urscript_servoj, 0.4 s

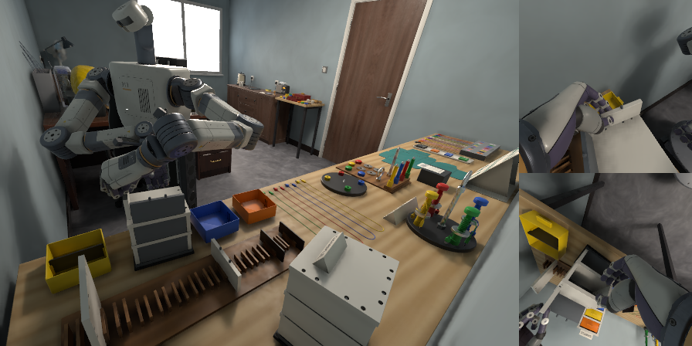R joints 55 -5 -93 111 8 -81 -113, 391 245 920, 72 69 1, 1 0 -100, 27, tips 15 26 124, 21 68 125, 4 68 126, -12 69 122, -28 70 109. L joints 64 60 -52 79 117 -79 -26, 557 303 997, -28 -36 -89, -67 74 -8, 6, tips 15 -36 125, 21 -57 126, 4 -56 126, -10 -40 66, -21 -39 59. Torso joints 661. Base. Camera 956 738 1314, -87 -21 -44, -27 96 8
servoj([0.9604, -0.0852, -1.6174, 1.9309, 0.1350, -1.4197, -1.9697]) # right
rq_move(182) # right
set_thumb([0.015, 0.026, 0.124]) # right
set_index([0.021, 0.068, 0.125]) # right
set_middle([0.004, 0.068, 0.126]) # right
set_ring([-0.012, 0.069, 0.122]) # right
set_little([-0.028, 0.070, 0.109]) # right
servoj([1.1215, 1.0420, -0.9018, 1.3776, 2.0420, -1.3809, -0.4517]) # left
rq_move(239) # left
set_thumb([0.015, -0.036, 0.125]) # left
set_index([0.021, -0.057, 0.126]) # left
set_middle([0.004, -0.056, 0.126]) # left
set_ring([-0.010, -0.040, 0.066]) # left
set_little([-0.021, -0.039, 0.059]) # left
set_torso([0.661])
set_base([0.000, 0.000, 0.0000])

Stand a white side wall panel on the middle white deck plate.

set_thumb([0.015, 0.025, 0.124]) # right
set_index([0.021, 0.069, 0.126]) # right
servoj([1.0954, 1.0410, -0.9003, 1.3708, 2.0458, -1.3681, -0.4730]) # left
rq_move(255) # left
set_thumb([0.015, -0.043, 0.123]) # left
set_index([0.020, -0.053, 0.124]) # left
set_middle([0.004, -0.053, 0.124]) # left
